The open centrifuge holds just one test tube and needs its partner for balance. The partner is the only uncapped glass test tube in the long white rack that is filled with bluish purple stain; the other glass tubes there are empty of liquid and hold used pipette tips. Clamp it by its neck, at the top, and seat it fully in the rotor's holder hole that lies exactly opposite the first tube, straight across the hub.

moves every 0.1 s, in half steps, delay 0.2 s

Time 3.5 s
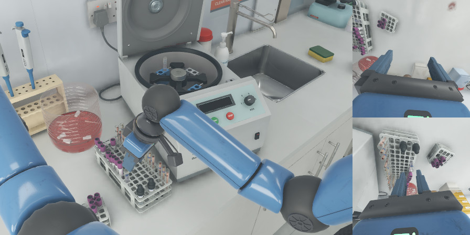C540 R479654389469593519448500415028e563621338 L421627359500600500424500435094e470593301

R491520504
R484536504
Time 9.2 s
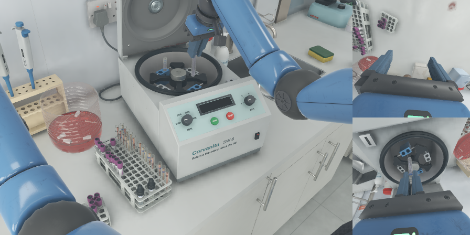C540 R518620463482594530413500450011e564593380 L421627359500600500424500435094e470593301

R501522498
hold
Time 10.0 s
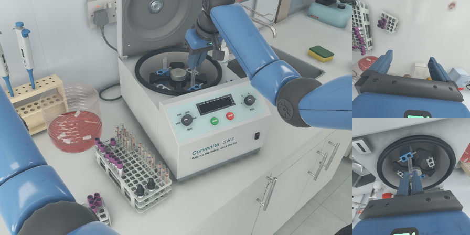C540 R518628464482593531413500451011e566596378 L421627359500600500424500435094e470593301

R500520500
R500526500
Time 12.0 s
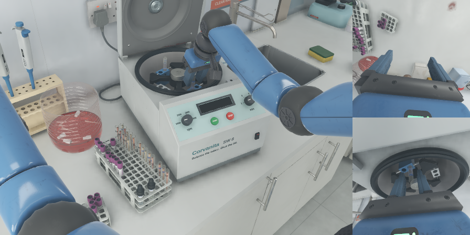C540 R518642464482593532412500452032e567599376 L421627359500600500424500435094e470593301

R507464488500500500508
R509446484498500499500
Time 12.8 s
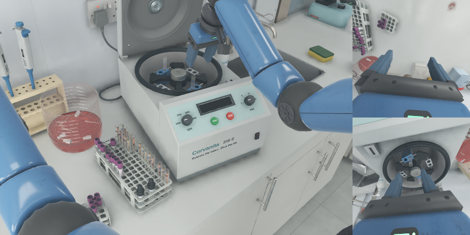C540 R521621459483594530412500452050e566597377 L421626359500600500424500435094e470593301

hold
hold
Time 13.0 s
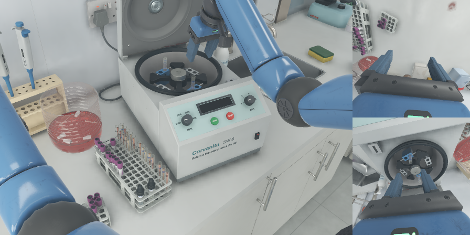C540 R521617459484594529412500452050e566596378 L421627359500600500424500435094e470593301

hold
hold
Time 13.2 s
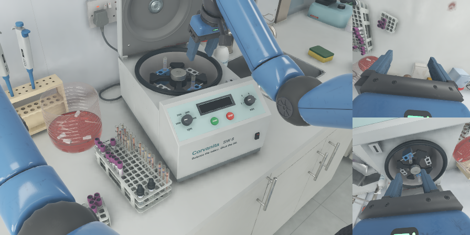C540 R521617459484594529412500452050e565595379 L421627359500600500424500435094e470593301

hold
hold
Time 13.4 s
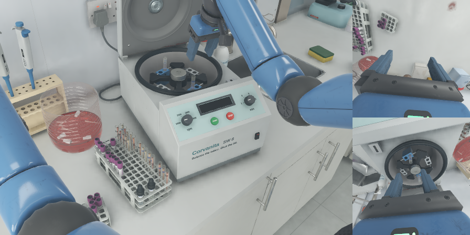C540 R521617459484594529412500452050e565595379 L421627359500600500424500435094e470593301

hold
hold
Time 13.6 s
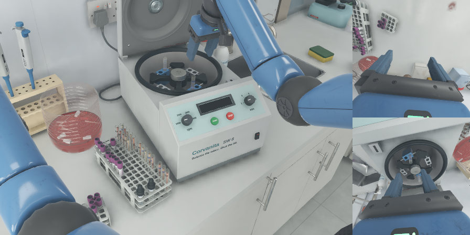C540 R521617459484594529412500452050e565595379 L421627359500600500424500435094e470593301

hold
hold
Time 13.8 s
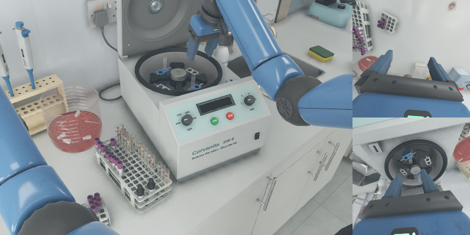C540 R521617459484594529412500452050e565595379 L421627359500600500424500435094e470593301

hold
hold
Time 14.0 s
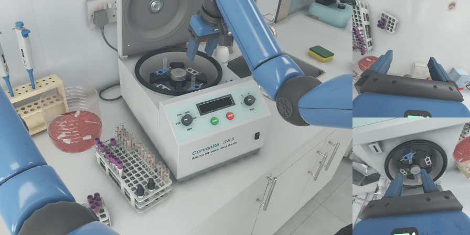C540 R521617459484594529412500452050e565595379 L421627359500600500424500435094e470593301

hold
hold
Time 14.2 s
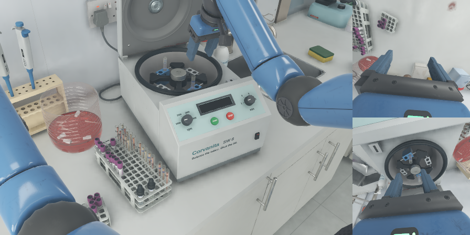C540 R521617459484594529412500452050e565595379 L421627359500600500424500435094e470593301

hold
hold
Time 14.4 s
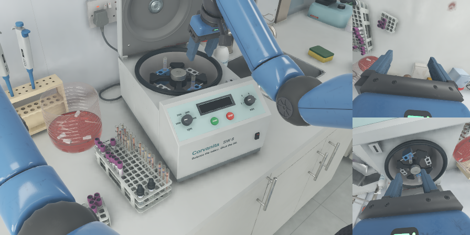C540 R521617459484594529412500452050e565595379 L421627359500600500424500435094e470593301

done
